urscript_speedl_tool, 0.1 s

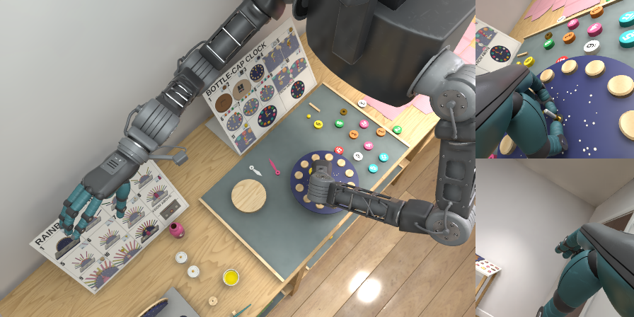R -329 790 233, -40 67 -62, -44 -74 -52, 96, tips 15 -12 123, 21 106 124, 4 106 125, -13 107 122. L 181 1400 542, 0 100 0, -16 0 -99, 5, tips 18 -31 107, 19 -56 108, 7 -44 65, -10 -42 58. Base. Camera 1439, -7 91 41, 100 8 0

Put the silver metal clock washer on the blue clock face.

speedl(in_tool([0.000, 0.000, 0.000, 0.00, 0.00, 0.00]), a=5) # right
rq_move(0) # right
set_thumb([0.000, 0.000, 0.000]) # right
set_index([0.000, 0.000, 0.000]) # right
set_middle([0.000, 0.000, 0.000]) # right
set_ring([0.000, 0.000, 0.000]) # right
speedl(in_tool([0.000, 0.000, 0.000, 0.00, 0.00, 0.00]), a=5) # left
rq_move(251) # left
set_thumb([-0.004, 0.010, 0.008]) # left
set_index([-0.004, -0.036, 0.017]) # left
set_middle([0.000, 0.000, 0.000]) # left
set_ring([0.000, 0.000, 0.000]) # left
set_base([0.000, 0.000, 0.00])
